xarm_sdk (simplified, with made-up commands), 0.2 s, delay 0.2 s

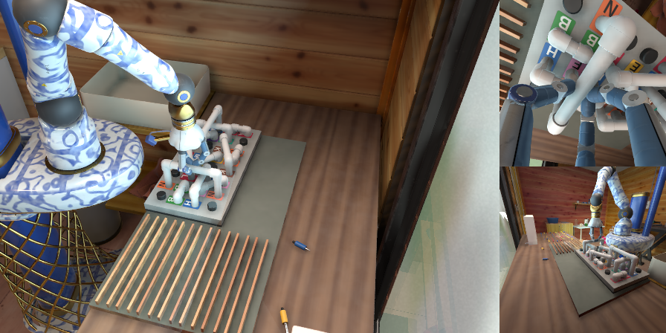R 381 -31 131, 3 6 -100, 27 96 7, 12, tips 0 -18 144, 5 11 141, -5 11 141. Base. Camera 540 -947 920, 0 76 -65, 100 0 1
arm.set_servo_cartesian([381.3, -31.4, 131.3, 176.2, 0.6, 164.4])
arm.set_gripper_position(69)
arm.move_thumb(0.0, -17.7, 144.3)
arm.move_index(5.1, 10.8, 140.8)
arm.move_middle(-4.8, 10.7, 141.2)
base.move(0.0, 0.0, 0.0)

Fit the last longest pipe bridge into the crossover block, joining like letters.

arm.set_servo_cartesian([380.9, -31.5, 127.1, 176.3, 0.6, 164.4])
arm.set_gripper_position(86)
arm.move_thumb(0.0, 7.5, 129.1)
arm.move_index(-16.0, -5.0, 122.7)
arm.move_middle(16.1, -6.1, 122.2)
base.move(-0.1, -0.1, 0.0)
